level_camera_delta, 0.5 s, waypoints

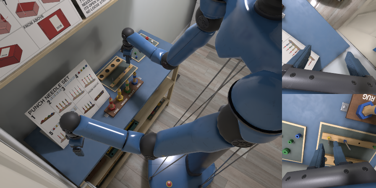R -53 1050 966, 0 100 0, -21 0 -98, 26. L -243 926 335, 0 100 0, -1 0 -100, 94. Base. Camera 1143, 2 84 55, 100 -3 0

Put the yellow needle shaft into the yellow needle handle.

R500532500500500500500 L500500500
